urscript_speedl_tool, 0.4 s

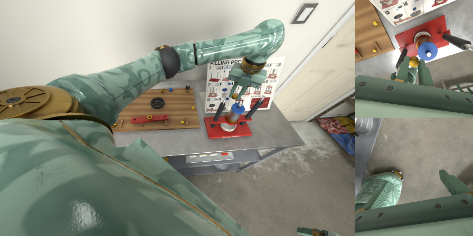R 533 638 -133, 0 100 0, 77 0 -64, 110. L 244 351 367, -1 100 -1, 88 1 -48, 20. Base. Head 40 55. Camera 1392, 0 82 58, 100 0 0

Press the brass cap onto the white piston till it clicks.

speedl(in_tool([0.000, 0.000, 0.000, 0.00, 0.00, 0.00]), a=5) # right
rq_move(0) # right
speedl(in_tool([0.016, 0.085, 0.033, 0.00, 0.00, 0.04]), a=5) # left
rq_move(233) # left
set_base([0.000, 0.000, 0.000])
set_head([0.00, 0.00])
